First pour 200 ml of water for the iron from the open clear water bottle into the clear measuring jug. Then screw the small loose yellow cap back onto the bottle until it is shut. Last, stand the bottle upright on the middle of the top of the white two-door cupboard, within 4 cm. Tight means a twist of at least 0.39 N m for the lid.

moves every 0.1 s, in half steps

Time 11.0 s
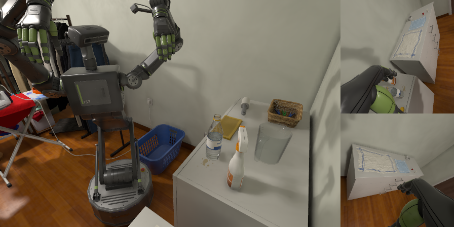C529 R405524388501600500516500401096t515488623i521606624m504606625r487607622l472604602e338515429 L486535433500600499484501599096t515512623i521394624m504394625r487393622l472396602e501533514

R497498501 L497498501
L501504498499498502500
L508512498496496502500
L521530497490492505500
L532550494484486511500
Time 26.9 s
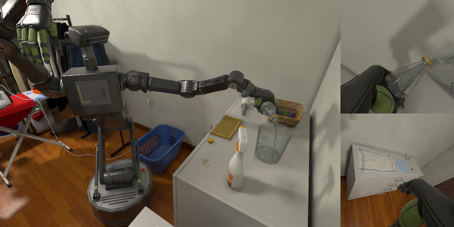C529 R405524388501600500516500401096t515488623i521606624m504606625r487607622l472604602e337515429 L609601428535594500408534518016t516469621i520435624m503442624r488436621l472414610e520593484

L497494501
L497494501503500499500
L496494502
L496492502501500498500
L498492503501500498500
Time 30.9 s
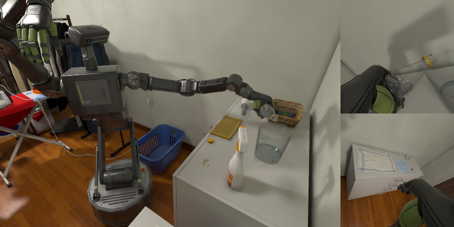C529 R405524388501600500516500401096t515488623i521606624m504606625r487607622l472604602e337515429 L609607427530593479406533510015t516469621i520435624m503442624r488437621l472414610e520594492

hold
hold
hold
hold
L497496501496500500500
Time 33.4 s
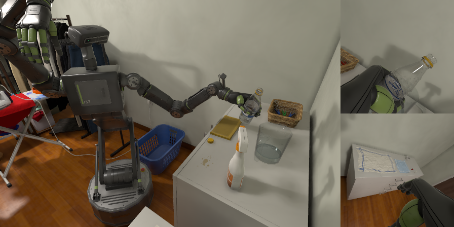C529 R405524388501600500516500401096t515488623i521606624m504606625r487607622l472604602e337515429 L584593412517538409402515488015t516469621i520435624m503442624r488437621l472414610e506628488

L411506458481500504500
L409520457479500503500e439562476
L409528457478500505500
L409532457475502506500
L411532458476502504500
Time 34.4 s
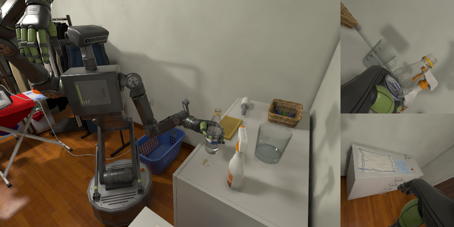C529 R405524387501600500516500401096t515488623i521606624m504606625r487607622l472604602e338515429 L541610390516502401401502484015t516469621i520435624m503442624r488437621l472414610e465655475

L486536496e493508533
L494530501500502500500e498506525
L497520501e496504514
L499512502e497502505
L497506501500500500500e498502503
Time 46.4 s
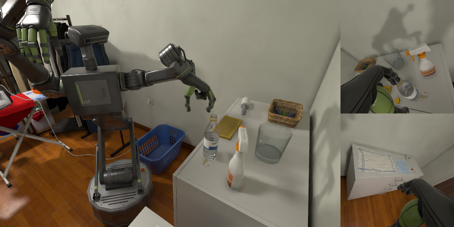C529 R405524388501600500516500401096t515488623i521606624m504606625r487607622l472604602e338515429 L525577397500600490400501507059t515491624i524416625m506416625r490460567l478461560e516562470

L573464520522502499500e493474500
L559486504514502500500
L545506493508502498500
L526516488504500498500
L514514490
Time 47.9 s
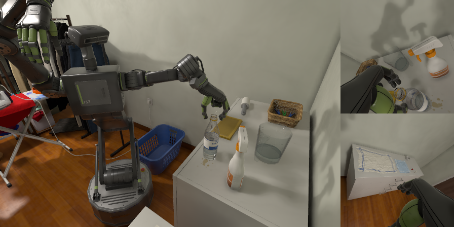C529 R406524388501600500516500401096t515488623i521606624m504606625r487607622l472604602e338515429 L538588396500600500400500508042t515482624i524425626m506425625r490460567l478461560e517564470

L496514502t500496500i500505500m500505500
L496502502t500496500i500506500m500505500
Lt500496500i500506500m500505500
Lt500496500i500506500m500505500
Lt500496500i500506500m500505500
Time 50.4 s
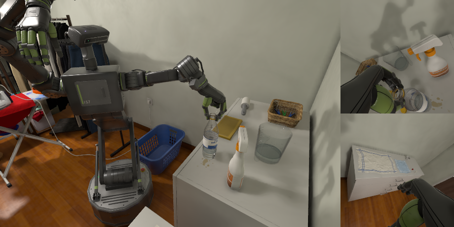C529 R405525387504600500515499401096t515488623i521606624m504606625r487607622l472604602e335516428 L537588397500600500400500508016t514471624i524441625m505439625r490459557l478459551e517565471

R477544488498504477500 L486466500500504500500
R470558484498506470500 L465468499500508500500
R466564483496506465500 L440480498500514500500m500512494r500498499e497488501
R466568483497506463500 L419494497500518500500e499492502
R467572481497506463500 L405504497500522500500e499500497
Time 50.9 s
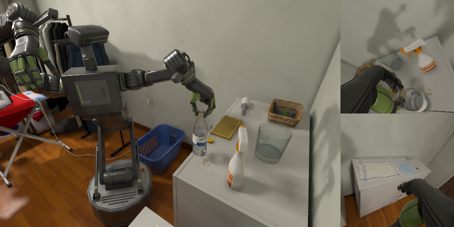C529 R398542382534594496508492401096t515488623i521606624m504606625r487607622l472604602e311526421 L523584395500600500402500520016t514471624i524441625m506439625r490457556l478458550e516562470

R468572482496506465500 L399512495500524500500e496498491
R468572482496506465500 L394516495500526500500
R468570482497506463500 L394514495500526500500e492488483
R467572481497506463500 L394514495502524501500e488478481
R467574481497506463500 L394512495501524503500e484468480
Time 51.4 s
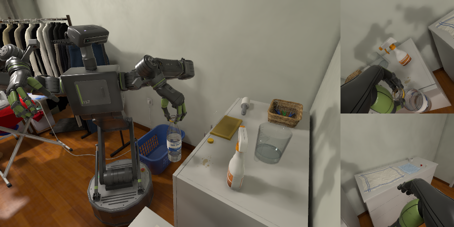C529 R391562376563577490499488401096t515488623i521606624m504606625r487607622l472604602e289545419 L495589393501600500409500543016t514471624i524441625m506439625r490457555l478458550e514560466

R468572482497506463500 L396512496499526502500e479472473
R470572484497506463500 L397512494500526500500e477478465
R471572482496508465500 L397514494500526500500e472472461
R471574479496508465500 L397514494499524502500e469466464
R470574481497506463500 L394514495499524502500e462472455
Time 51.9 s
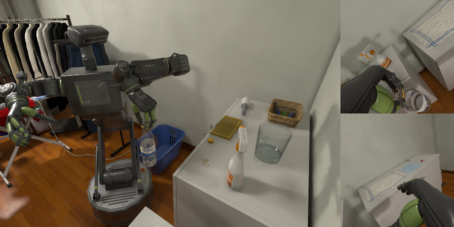C529 R385582370585551484489487401096t515488623i521606624m504606625r487607622l472604602e275567422 L467593392501600500422501563016t514471624i524441625m506439625r490457555l478458550e507552457

R475560487497504467500 L412512497502522501500e467484458
R484538492497504479500 L442506499502514501500
R492524497499504487500 L465502499499510502500
R495520497499502490500 L472502499499508502500
R495520497499502490500 L471502501500508500500
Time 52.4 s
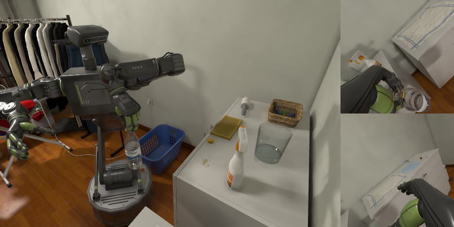C529 R381591368592535481484488402096t515488623i521606624m504606625r487607622l472604602e270580426 L452595391500600500430500572016t514471624i524441625m506439625r490457555l478458550e501549449

R497520498497502489500e496554507 L469502500500508500500t504474491i497514495
R494520498497502489500e501580510 L468502499500508500500
R496522502499502490500e502592515 L468504499499508502500
R495522508501502491500e508594521 L468504501499508502500
R495522511501502491500e512592526 L471502501500506500500
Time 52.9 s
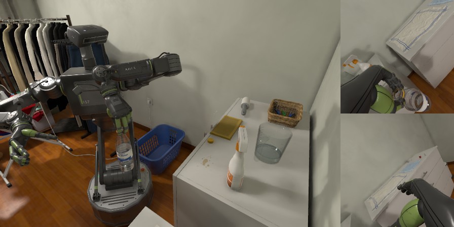C529 R380597368594527479482489402096t515488623i521606624m504606625r487607622l472604602e271599430 L444597390500600500436500577016t515471624i524441626m506439625r490457555l478458550e497548444

R496522510498502492500e514590530 L471502501500506500500
R495522508498502492500e517584532 L469502500500508500500
R496524510499502490500e520578536 L469502500500508500500
R498528518499502490500e527584548 L462502500500510500500
R499540532499502490500e540606572 L446506499500514500500
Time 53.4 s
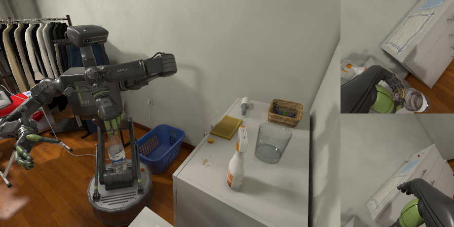C529 R379604371596519478479489403096t515488623i521606624m504606625r487607622l472604602e276622440 L434598389500600500443500582016t515471624i524441626m506439625r490457555l478458550e491547439

R499552547500502488500e552614597 L433510498500516500500
R500560557500502486500e561608621 L421510498500518500500
R502570565498504485500e566588643 L409512495499522502500
R501576569498504485500e560560652 L404514494499524502500
R501574569498504485500e550532642 L406512495500524500500
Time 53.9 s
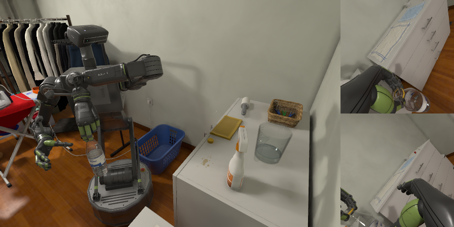C529 R379622387597506475475491403096t515488623i521606624m504606625r487607622l472604602e291647474 L410602388500600500460500592016t515471624i524441626m506439625r490457555l478458550e477546429

R501562558499502487500e535512610 L423510499500520500500
R502542539501500491500e521500568 L449506499499512502500
R502522523500500496500e508496536 L472502499499506502500
R504508509
hold
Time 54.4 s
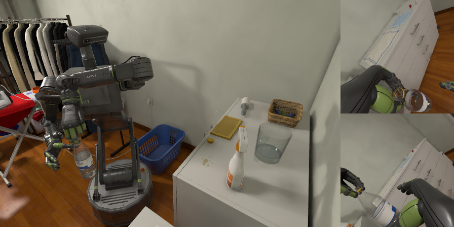C529 R379630395596500474474492404096t515488623i521606624m504606625r487607622l472604602e297648491 L400604387500600500467500595016t515471624i524441626m506439625r490457555l478458550e467547424

hold
hold
hold
L502498501
R502496501 L504500500
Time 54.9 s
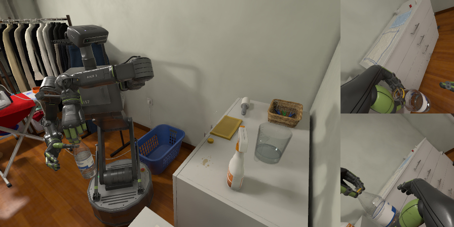C529 R379630395597500474474493404096t515488623i521606624m504606625r487607622l472604602e296648491 L400604387500600500467500595016t515471624i524441626m506439625r490457555l478458550e467547424

R503496502
L504500500
hold
hold
R514498497t500502501i500498501m500498500r500498500l500498501 L501496503
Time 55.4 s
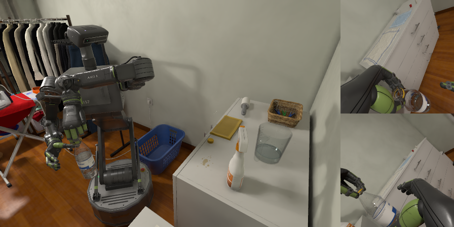C529 R379630395597500474474493404096t515488623i521606624m504606625r487607622l472604602e297649491 L401604387500600500467500595016t515471624i524441626m506439625r490457555l478458550e468547424

R529500492t500505501i500495501m500495500r500495500l500497502e540522497
R545500486500502500500t500504501m500495500r500495500e570532497
R560500483t500507500i500494500m500495500r500495500e591536494
R571498481t500506500i500495500m500495500r500495500l500497502e599532489
R571498481t500505500i500495500m500495500r500495500l500496502e595524484
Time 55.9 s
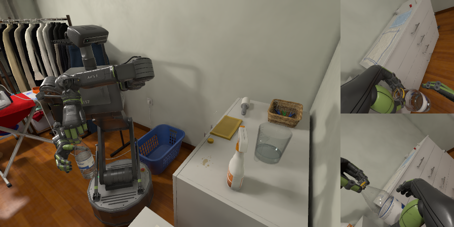C529 R394630390596500473473493404084t515498624i521596625m504598625r488598622l472600605e316656489 L401604387500600500467500595016t515471624i524441626m506439625r490457555l478458550e468547424

R568498482t500506500i500495500m500495500r500495500
R562498485t500506500i500495500m500495500r500495500l500498501 Li497515494m500511495
R545498488t500506500i500495500m500495500r500495500l501498501e561504493
R529498495t500506500i500495500m500495500r500495500l501498501e545502500
R513498499t500506500i500495500m500495500r500495500l500497501e523500501
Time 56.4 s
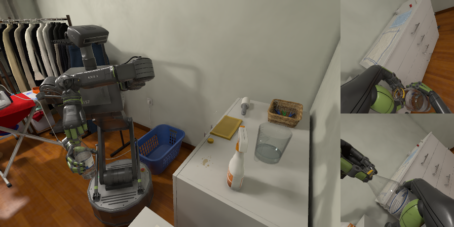C529 R407630387596500473473493404068t515506624i521588625m504590625r488590622l473596607e334659486 L401604387500600500467500595016t515471624i525442626m507439625r490457555l478458550e468547424

Rt500505500i500495500m500495500r500495500l500496502
Rt500505500i500495500m500495500r500495500l500498501
Rt500504500i500495500m500495500r500495500l500490502
Rt500504500i500495500m500495500r500495500l500492501
Rt500504500i500495500m500495500r500495500l500494500
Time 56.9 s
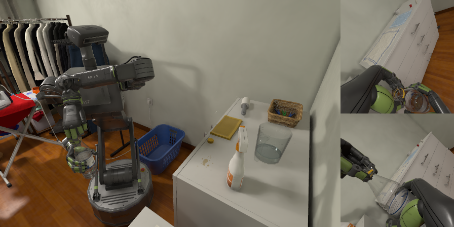C529 R407630387596500473473493404053t515513624i521580625m504582625r488582622l472585609e335659487 L401604387500600500467500595016t515471624i525442626m507439625r490457555l478458550e468547424

Rt500504500i500495500m500495500r500495500l500496500
Rt500503500i500495500m500495500r500495500l500494500
Rt500503500i500501500m500495500r500495500l500494500
Rt500504500m500495500r500495500l500495500
Rt500499500m500495500r500495500l500494500
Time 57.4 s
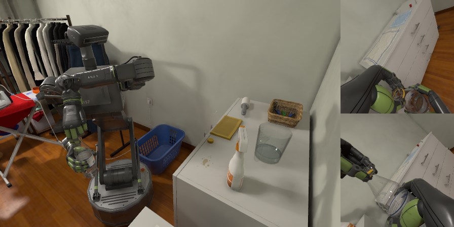C529 R407630387596500473473493404044t515517624i521579625m504574625r488574622l472578609e335659487 L401604387500600500467500595016t515471624i525442626m507439625r490457555l478458550e468547424

Rm500495500r500495500l500499500
Rm500495500r500495500
Rm500495500r500495500
Rm500495500r499500500 L500498500498502499500t505474491i496515494
Rt500502500m500499500r500499500l500499500
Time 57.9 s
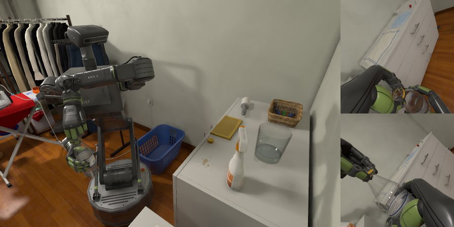C529 R407630387596500473473493404044t515515624i521579625m504568626r487570622l472577609e335659487 L401604387500600500468500595016t516472624i524441626m507439625r490457555l478458550e468547424

Rt501518497i500491499m500497498r500497499
Rt502534491i500483497m500492496r501495499l500498500
Rt504542485i500479495m500488495r501492498l500496500
Rt503538487
Rt503538487i499481496m501487496r500492498l501495500
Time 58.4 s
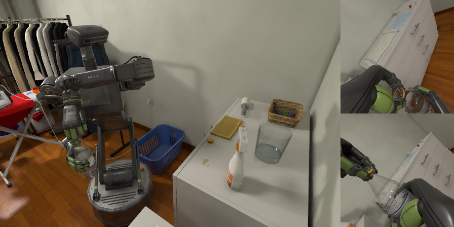C529 R407630387596500473473492404033t516522623i521573624m504567625r488569622l472576609e335659487 L401604387500600500468500595016t516471624i524441626m507439625r490457555l478458550e468547424

Rt503537487r500492498l501494500
hold
hold
R500498500
hold
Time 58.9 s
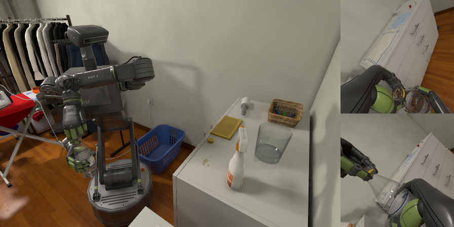C529 R407630387596500473473492404032t516522623i521573624m505566625r487568622l472576609e335659487 L401604387500600500468500595016t516471624i524441626m507439625r490457555l478458550e468547424

hold
Rr501491497
hold
Lt502474490
Lt502480494i497512496m499508497
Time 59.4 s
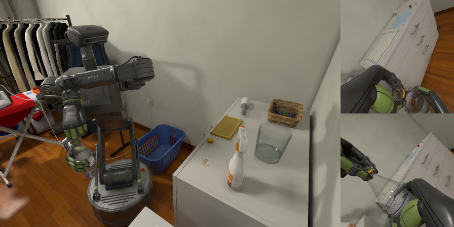C529 R407630387596500473473492404032t516522623i521573624m505566625r487568622l472576609e335659486 L401604387500600500468500595016t516471624i524441626m507439625r490457555l478458550e468547424

Lt501493499i499504499m500503499
Lt500502500i500499500m500499500
Lt500504500i500497500m500497500
Lt500506500i500495500m500496500
Rt502535488l500496500 Lt500515500i500481499m500484499r500502504l500502504
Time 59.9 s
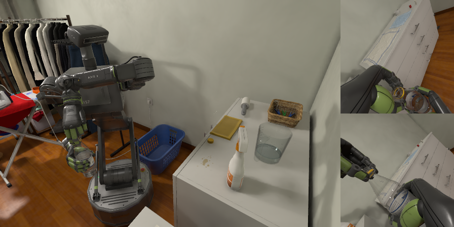C529 R407630387596500473473492404027t516525623i520571624m505564625r488566621l473573609e335659486 L401604387500600500468500595026t516476624i524435626m507434626r490457556l478458551e468547424

Lt500517500i499476498m500477498l500501503
Li499482499m500483499r500502506l501502505
Rt502533487m500490495l500496500 Lt499506500i500494500m500494500l501501503
Lr500500504
Lr500500502l500500502
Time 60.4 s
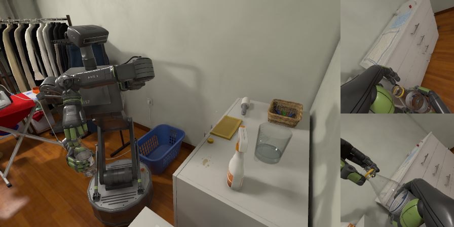C529 R407630387596500473473493404026t516526623i520571624m504563624r488566621l472571609e335659486 L401604387500600500468500595061t515491624i524415625m507415625r490459563l479461556e468547424

Rt501532488r501493498l501496500 Lr500500502
Lt500499500r500500502l500500502
hold
L499496502r500501501l501500501
L501488503l501500501
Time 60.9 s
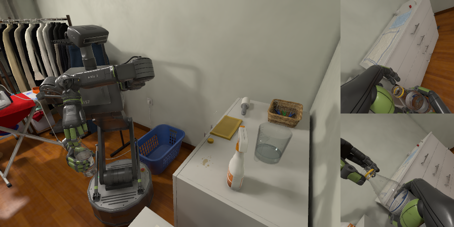C529 R407630387596500473473493404026t516526623i520571624m504563624r488565621l472571609e335659486 L401604387500600500468500595060t515491624i524415626m507415625r490460566l479461559e468547424

L501476503
L501460503
L503450502500498500500
L516452505e512476519
L534464510500496500500e528482523
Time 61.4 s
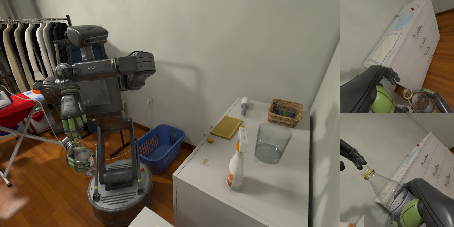C529 R407631387596500473473493404026t516526623i520571624m504563624r488565621l472571609e335659486 L403593388500600500467500594060t515491624i524415626m507415625r490460566l479461559e469543427

L562482518500492500500e551494528
L583500522500488500500e573506534
L596510525500488500500e579514540
L600514525500488500500e582520547
L600514525500486500500e580522553
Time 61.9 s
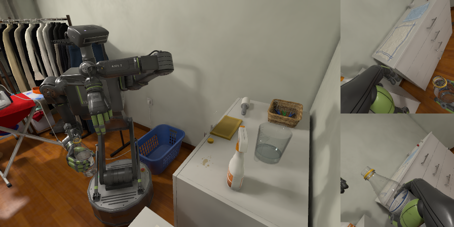C529 R407630387596500473473493404026t516526623i520571624m504563624r488565621l472571609e335659486 L427594393500600499457500590060t515491624i524415626m507415625r490460566l479461559e488545438

L600514525501486498500e577526558
Rt500532488m500491496l501496499 L600514525501488498500e573530565
L598514524503488499500e568532569
L598514524500486500500
L598514524500486500500
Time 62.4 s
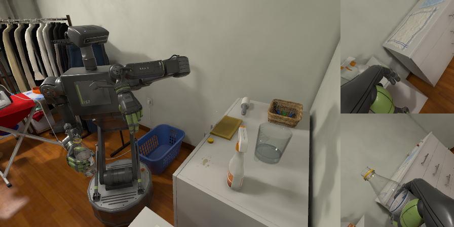C529 R407630387596500473473493404025t516526623i520571624m504563624r488565621l472570609e335659486 L455599400500600500446500584060t515491624i524415626m507415625r490460566l479461559e507553456

L597516526501486498500
L597514526501488498500
L598514524500488500500
L598514524500486500500
L598514524501486498500
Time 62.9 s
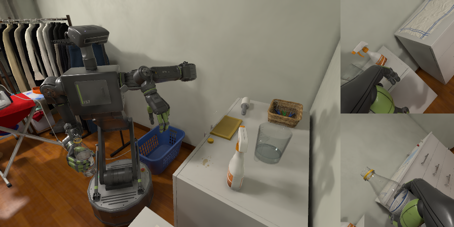C529 R407630387596500473473493404025t516526623i520571624m504563624r488564621l472570609e335659486 L483603407499600500436500577060t515491624i524415626m507415625r490460566l479461559e519567478

L598514524501488498500
L598514524501488498500
L598514524498486499500
L598514524498486499500
L598512524501486498500
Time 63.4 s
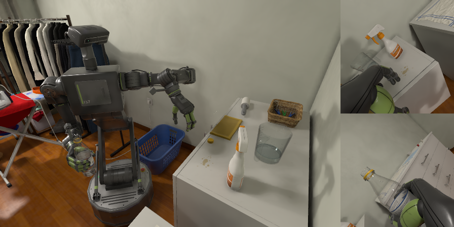C529 R407630387596500473473493404025t515526623i520571624m504563624r488564621l472570609e335659486 L511608414500600500427500568060t515491624i524415626m507415625r490460566l479461559e521578498

L599512522501486498500
L598514521500488500500
L597516523498488499500
L595518522498488499500e492520528
L580524520501488498500e494516517
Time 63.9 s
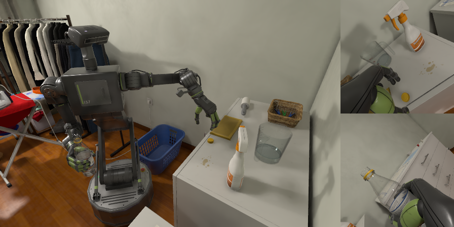C529 R407630387596500473473493404025t515526623i520571624m504563624r488564621l472570609e335659486 L538613420499600500420500559060t515491624i524415626m507415625r490460566l479461559e520583508

L560532514501492498500e496514514
L533544507498496499500
L512550503
L502538501
L498526499
